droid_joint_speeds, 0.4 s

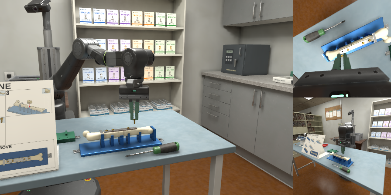R joints -31 62 25 0 93 -128, 710 314 964, 0 0 -100, -37 -93 0, 7. Torso joints 392. Base. Camera 1522 51 1227, -91 35 -21, 36 93 1

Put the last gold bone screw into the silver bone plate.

[0.00, 0.01, 0.02, -0.02, -0.02, -0.01, 1.00, 0.000, 0.000, 0.000, 0.000]
